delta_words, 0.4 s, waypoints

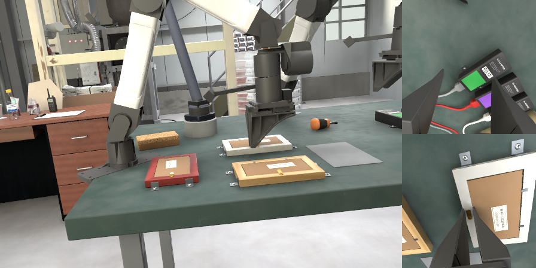R 99 205 767, 0 100 -3, -5 3 100, 13. L 465 122 914, -6 100 3, 70 2 71, 75. Camera 232, -2 22 97, 100 9 0

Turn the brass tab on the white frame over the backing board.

R left 2 tipaway 0 close 13 L right 0
